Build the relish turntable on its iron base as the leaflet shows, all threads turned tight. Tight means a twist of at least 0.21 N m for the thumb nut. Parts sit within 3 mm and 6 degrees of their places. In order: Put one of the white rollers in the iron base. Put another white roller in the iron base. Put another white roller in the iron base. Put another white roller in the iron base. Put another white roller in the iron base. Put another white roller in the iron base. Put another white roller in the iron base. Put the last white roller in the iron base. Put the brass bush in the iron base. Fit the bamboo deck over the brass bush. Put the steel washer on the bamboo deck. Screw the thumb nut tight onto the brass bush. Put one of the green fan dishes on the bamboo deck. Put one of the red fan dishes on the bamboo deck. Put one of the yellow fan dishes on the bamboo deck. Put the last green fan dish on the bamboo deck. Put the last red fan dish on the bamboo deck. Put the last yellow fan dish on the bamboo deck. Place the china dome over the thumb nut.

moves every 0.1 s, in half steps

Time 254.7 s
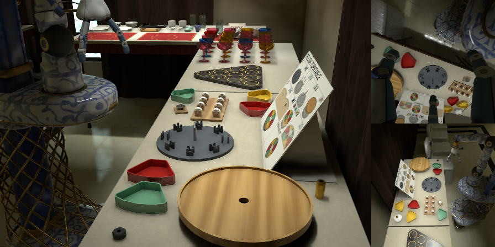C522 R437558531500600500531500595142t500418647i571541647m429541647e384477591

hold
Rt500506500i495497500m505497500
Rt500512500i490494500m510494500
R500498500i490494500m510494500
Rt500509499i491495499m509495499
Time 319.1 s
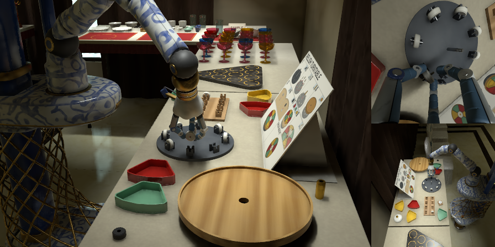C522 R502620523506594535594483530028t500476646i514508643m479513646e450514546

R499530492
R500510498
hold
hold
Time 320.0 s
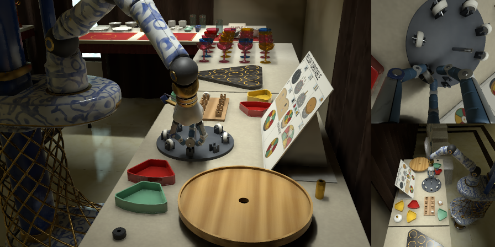C522 R502625522506594533594483531028t500476646i514508643m479513646e451516545

R500502500498500500500
hold
hold
R498504500
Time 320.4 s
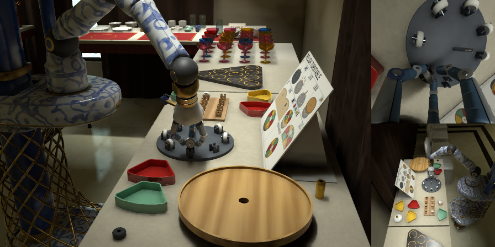C522 R502626522506594532594484531028t500476646i514508643m479513646e451516545

R498508500
R500512500
R500514500
R500516500
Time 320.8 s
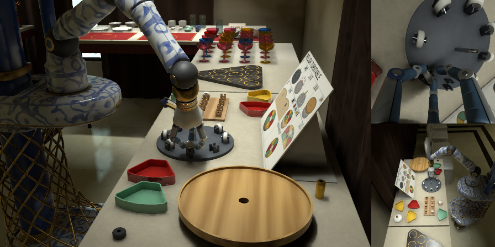C522 R502628523506594533594484531028t500476646i514508643m479513646e452517545

R500516500
R500514500
R500510500t500505498m505493497
Rt500502499m501497499
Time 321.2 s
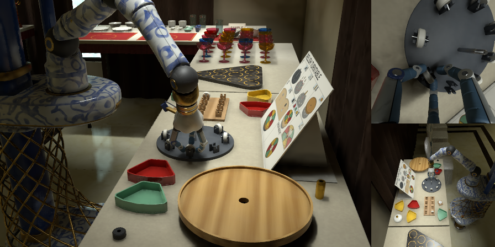C522 R502631522506594532594484531028t500476646i514508643m479513646e453519544

Rt500499500m499500500
Rt500499500i501501500m499501500
Rt500498500i502501500m498501500
Rt500498500i503502500m498501500
Rt500494500i507504501m495502500
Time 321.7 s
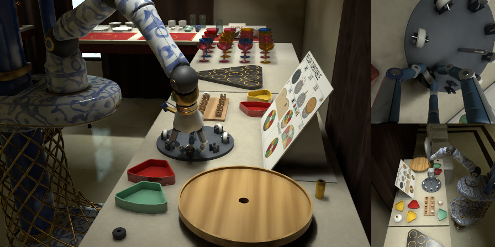C522 R502631522506594532594484531032t500473646i516509643m477515647e453519544

Rt500495500i509505502m496501500
Ri509505503
Ri506504502
Ri504503501
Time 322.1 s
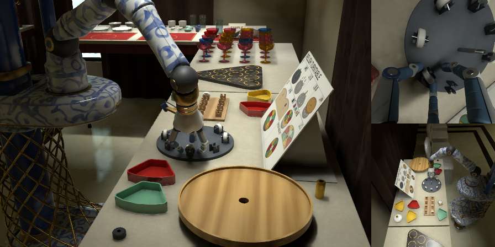C522 R502631522506594532594484531045t500468646i525514646m473516647e453519544

Ri502502501
hold
hold
R498474500
R499450504t500499500i502501500m498500500
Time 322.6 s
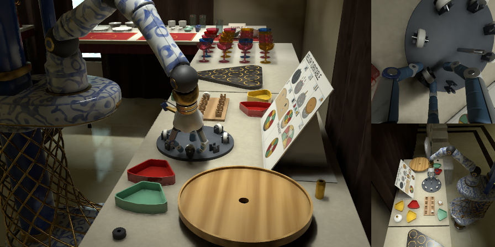C522 R502629522506594532594484531047t500468646i527516647m473516647e452518544

R502440526
R508444553
R512458585
R515474607
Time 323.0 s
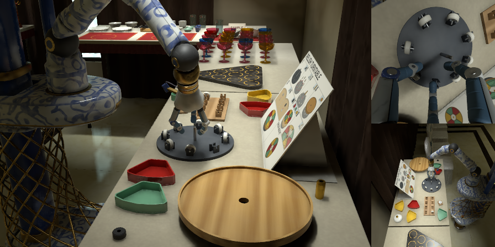C522 R503618530506595532594483531050t500468646i529517647m471516647e449508552

R516488615
R517496617
R515498617502500500500
R515498619e507484556
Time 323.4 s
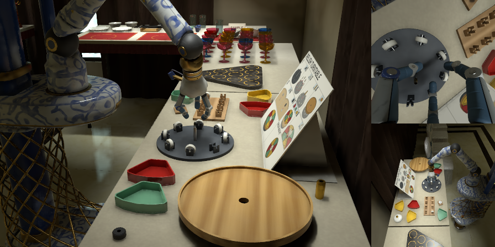C522 R508616559506594532594483531050t500468646i529517647m471516647e449502564

R517500617
R517500617
R515500617
R515498617
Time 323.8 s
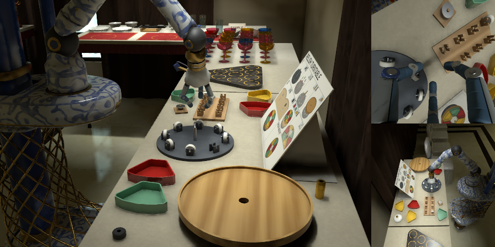C522 R511616585506594533594483531050t500468646i529517647m471516647e451500576

R515500617
R517500617
R517500617
R517500617
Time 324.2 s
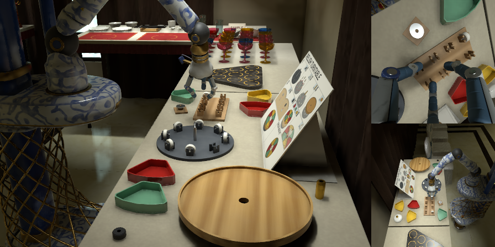C522 R515616610506594533594483531050t500468646i529517647m471516647e453501588

R515500617
R514502615
R516510611
R514516603e514530561
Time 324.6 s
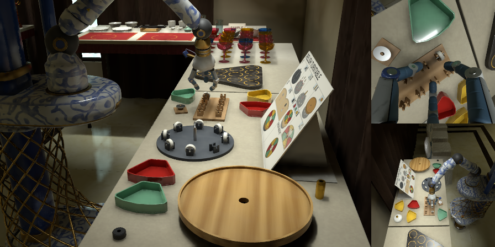C522 R519617635506594533594484531050t500468646i529517647m471516647e456505600

R510524577
R505528546
R503518518
hold
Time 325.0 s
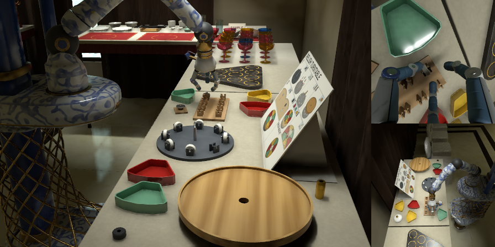C522 R521622647506594533594483531050t500468646i529517647m471516647e458510608

R500500500
hold
R500502500
R502516500
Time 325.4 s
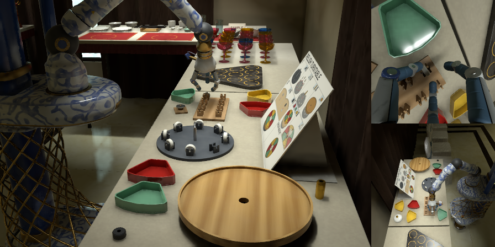C522 R521623647506594533594483531050t500468646i529517647m471516647e458510608

R502530500500502500500
R502538500
R502536500
R502520502
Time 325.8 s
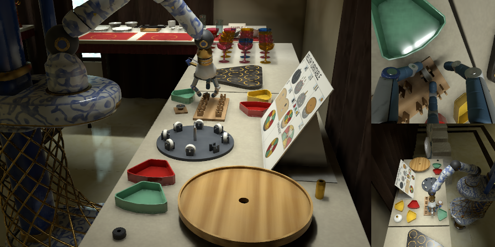C522 R521630647506594533594483530050t500468646i529517647m471516647e462515608

R500506500
hold
Rt500502500i497498500m503499500
R500500500t500508500i493495500m505498500
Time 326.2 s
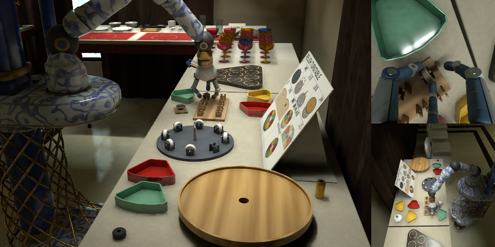C522 R521631647506594533594483530050t500468646i529517647m471516647e462515608

Rt500507500i496497500
Rt500504500i495497500m505498500
Rt500499500i496498500m505497500
Rt500501500i499500500m501499500
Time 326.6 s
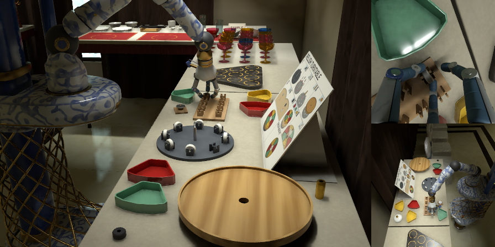C522 R521631647506594533594483530038t500473647i523513647m477514647e462515608

Rt500504499i496498498m504497498
Rt500508498i493496497m506496497
Rt500506498i495497497m505497497
Rt500506498i496498498m505496498
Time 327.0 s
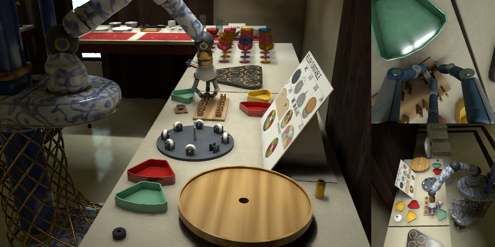C522 R521631647506594533594483530031t500475646i517510644m479513646e462515608

hold
Ri499500500
Rt500503499i502501501m502496499
R500494500
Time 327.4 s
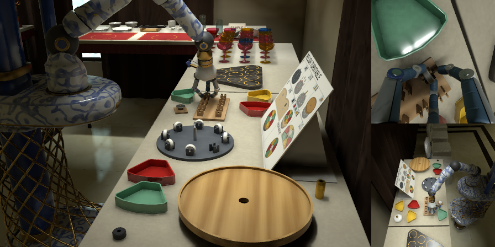C522 R521631647506594533594483530030t500475646i516510644m479514646e462515608

R500472500
R496448499m502496499
R476442488
R456450479
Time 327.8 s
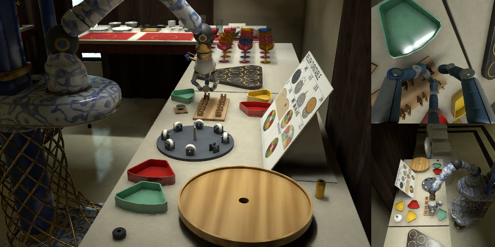C522 R519622647507594533594483530031t500475646i518510644m479514646e458509607

R448476476
R454498477t500504499i499499500m503495498
R471506486t500503499m502496499
Ri500500501
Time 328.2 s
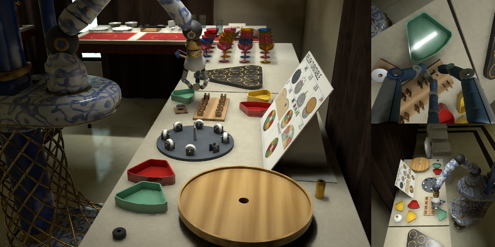C522 R511619642507594533594483530031t500475646i518510645m479514646e452502603

hold
hold
R500498500
R500490500e498490502
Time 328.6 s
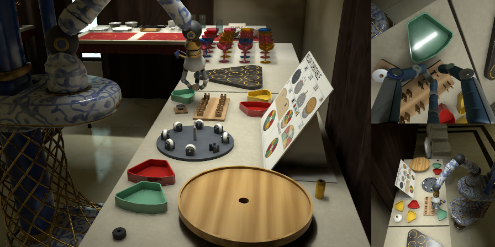C522 R510620642506594533594483530032t500475646i518510645m478514646e452502603

R500474500e500474502
R500458498e500460502
R500450498e498454500
R500450500e496454501
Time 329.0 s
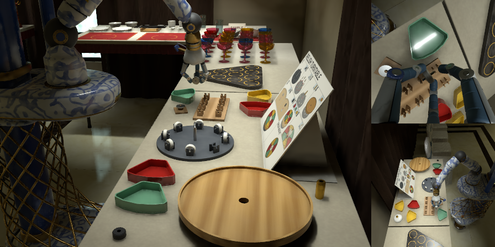C522 R510611642506594533594483530032t500475646i518510645m478514646e452494603

R500454500e498458500
R500466500e504464499
R500482500e506478501
R500496500e504492501
